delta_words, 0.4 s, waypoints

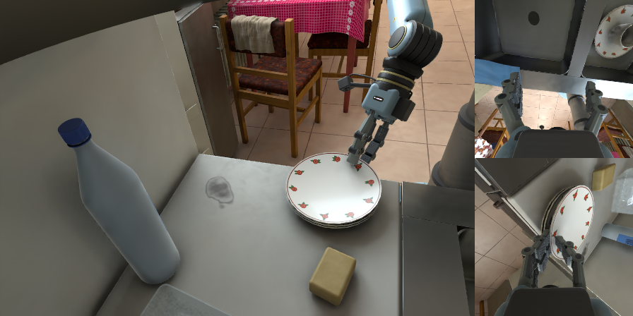R 164 445 446, -49 76 -42, -58 -65 -49, 9. L 680 343 111, 0 100 0, -97 0 25, 104. Camera 485, -10 67 74, 99 15 0

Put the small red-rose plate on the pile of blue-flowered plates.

R right 2 down 3 away 2 tipaway 1 tipright 1 open 19 L right 0
